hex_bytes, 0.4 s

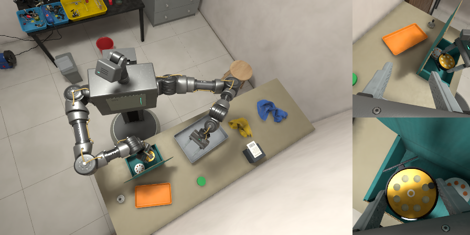R -9 1245 168, 37 91 -15, -37 0 -93, 78. L 227 1039 178, -49 67 -56, -75 0 66, 60. Base. Camera 1367, 13 93 34, 99 -14 0

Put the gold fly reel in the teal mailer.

7ED825891800800800599800800800800800800735800800800
